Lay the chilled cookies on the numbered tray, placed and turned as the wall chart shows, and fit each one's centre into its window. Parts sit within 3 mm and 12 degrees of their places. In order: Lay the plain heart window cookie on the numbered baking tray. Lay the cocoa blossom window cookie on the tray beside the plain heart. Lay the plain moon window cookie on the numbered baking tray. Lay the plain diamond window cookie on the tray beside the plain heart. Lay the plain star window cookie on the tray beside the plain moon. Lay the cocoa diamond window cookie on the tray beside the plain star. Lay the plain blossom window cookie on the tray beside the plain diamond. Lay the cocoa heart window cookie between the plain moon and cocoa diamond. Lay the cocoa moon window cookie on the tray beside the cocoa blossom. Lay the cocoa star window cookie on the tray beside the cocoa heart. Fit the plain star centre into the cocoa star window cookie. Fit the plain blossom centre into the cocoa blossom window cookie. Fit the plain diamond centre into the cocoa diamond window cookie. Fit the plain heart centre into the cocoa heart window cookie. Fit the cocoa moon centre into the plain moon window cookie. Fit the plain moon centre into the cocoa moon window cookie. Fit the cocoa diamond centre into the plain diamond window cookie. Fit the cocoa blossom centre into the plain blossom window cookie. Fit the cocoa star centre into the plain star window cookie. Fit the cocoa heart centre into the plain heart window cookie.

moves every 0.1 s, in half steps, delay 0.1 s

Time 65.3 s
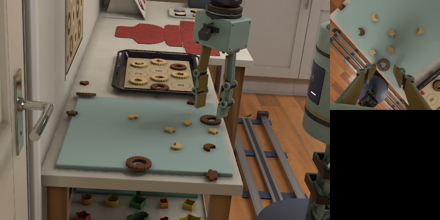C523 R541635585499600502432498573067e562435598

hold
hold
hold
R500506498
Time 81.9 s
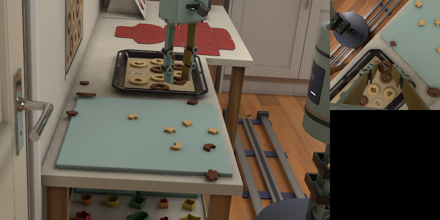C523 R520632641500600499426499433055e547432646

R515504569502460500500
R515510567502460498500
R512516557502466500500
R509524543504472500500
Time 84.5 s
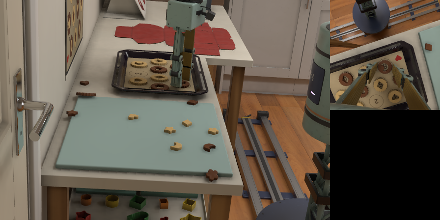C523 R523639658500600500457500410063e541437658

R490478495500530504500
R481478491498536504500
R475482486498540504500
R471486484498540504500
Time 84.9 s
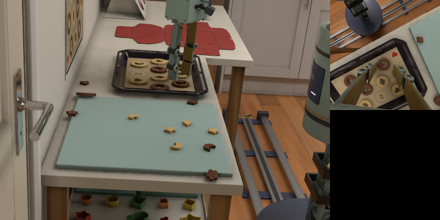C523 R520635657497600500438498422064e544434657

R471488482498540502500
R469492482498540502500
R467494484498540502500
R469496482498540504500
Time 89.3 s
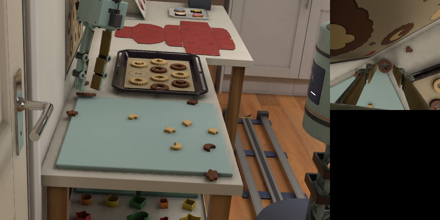C523 R455637620485597481556525579064e528453645

hold
hold
R498502498500494502500
R498502498502486502500
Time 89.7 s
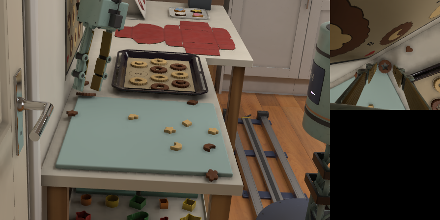C523 R455637620484597480556525579064e528453645

R498502500504478504500
R496502500504476506500
R496502500502478506500
R498502498502484504500
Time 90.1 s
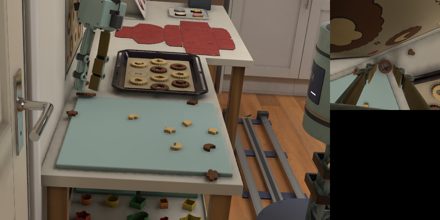C523 R454637620484597480542525587064e527454645

R498504498
R498508498500498500500
R498512500
R500510500
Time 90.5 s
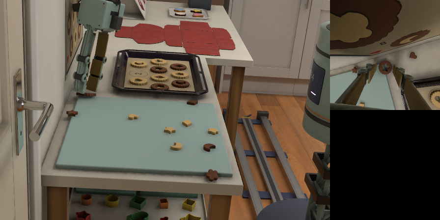C523 R454639619484597480537525589064e526455645

R500506498
R500504500
R500502500
R500500500500500500490
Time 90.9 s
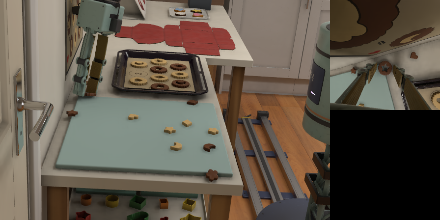C523 R454640619484597480537525589064e526456645

hold
hold
hold
hold
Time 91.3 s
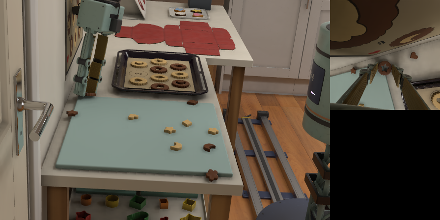C523 R454640619484597480537525589055e526456644

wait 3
R502492502
R504480506502498500500
R511466515506494504500
R518460529512488505500
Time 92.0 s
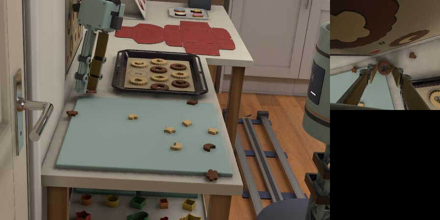C523 R455636621484597481535523591055e528453645

R536462554518484505500
R549470577522480504500
R558484590522480504500
R561494596520480501500
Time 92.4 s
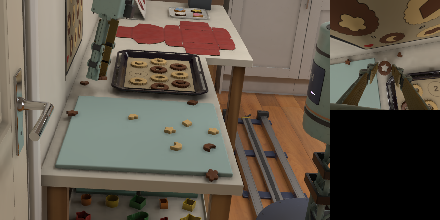C523 R465629637480598493520511597055e536443649

R563502598516482499500
R563502596514482499500
R563500596512482499500
R561502596512484499500
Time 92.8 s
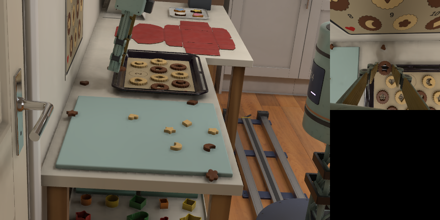C523 R478629657480598498507503600055e540438658

R561506596510484499500
R558510592508484497500
R546522583508486495500
R533534566506488496500
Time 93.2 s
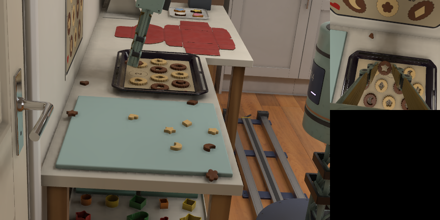C523 R488632674480598501496498600055e542436669

R517538541504490496500
R504532524502492498500
R497518512
hold
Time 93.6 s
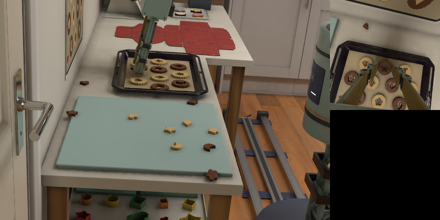C523 R489638678481598502491497600055e537441673

hold
hold
hold
hold
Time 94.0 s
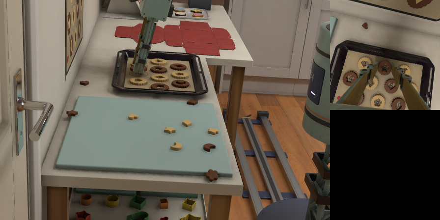C523 R489638678481598502491497600055e537441674

R500508500
R502516500500502500500
R502518500
R502512500500500502500
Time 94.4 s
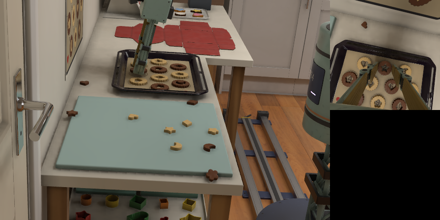C523 R489641678481598502492497600055e536443674

R500506500
R500504500500500500506
hold
hold
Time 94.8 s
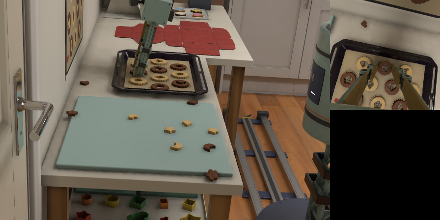C523 R489641678480598502492497600061e535444674

hold
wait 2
R502490500
R504478498500500500479
R509466485500498500500
